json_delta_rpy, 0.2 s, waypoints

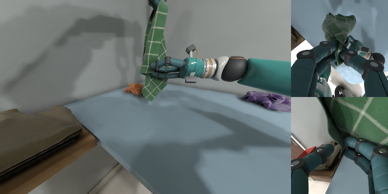R 535 45 140, 0 100 0, 87 0 -50, 16, tips 0 -17 145, 12 16 147, -12 15 147. L 592 43 333, 0 -1 -100, 41 -91 1, 0, tips 0 5 146, 12 -4 147, -12 -5 148. Base. Head 10 22. Camera 193 16 173, 91 16 -38, 17 -98 0

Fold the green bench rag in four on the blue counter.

{"right": {"position": {"x": 0.0, "y": 0.1, "z": 0.1}, "grip": 0.05, "thumb": {"thumb_x": 0.0, "thumb_y": 4.1, "thumb_z": 0.0}, "index": {"index_x": 0.0, "index_y": -6.0, "index_z": 0.0}, "middle": {"middle_x": 0.0, "middle_y": -6.1, "middle_z": 0.0}}, "left": {"position": {"x": 0.0, "y": 0.1, "z": 0.1}, "thumb": {"thumb_x": 0.0, "thumb_y": -29.3, "thumb_z": -19.5}, "index": {"index_x": 0.0, "index_y": 24.5, "index_z": -14.2}, "middle": {"middle_x": 0.0, "middle_y": 25.5, "middle_z": -14.7}}}
